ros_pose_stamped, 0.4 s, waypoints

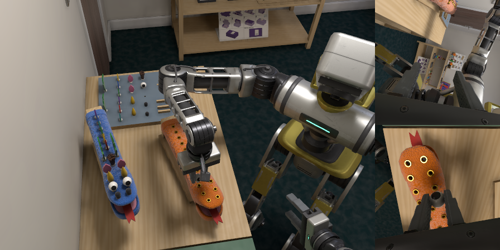R 412 -206 195, -1 0 -100, 88 -48 0, 22. L 328 57 202, -44 -84 -31, -15 -27 95, 56. Base. Camera 887 134 1107, -51 -41 -76, -63 78 1
right_pose: {position: {x: 0.4124, y: -0.2059, z: 0.1952}, orientation: {x: -0.860, y: -0.510, z: 0.004, w: 0.000}}
right_gripper: {position: 0.0224}
left_pose: {position: {x: 0.3284, y: 0.0567, z: 0.2024}, orientation: {x: 0.784, y: -0.196, z: -0.139, w: 0.572}}
left_gripper: {position: 0.0560}
base: {forward: 0.0000, left: 0.0000, turn_left: 0.000}

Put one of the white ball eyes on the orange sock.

right_pose: {position: {x: 0.4235, y: -0.1765, z: 0.1968}, orientation: {x: -0.858, y: -0.514, z: 0.000, w: 0.001}}
right_gripper: {position: 0.0000}
left_pose: {position: {x: 0.3284, y: 0.0568, z: 0.2024}, orientation: {x: 0.784, y: -0.196, z: -0.139, w: 0.573}}
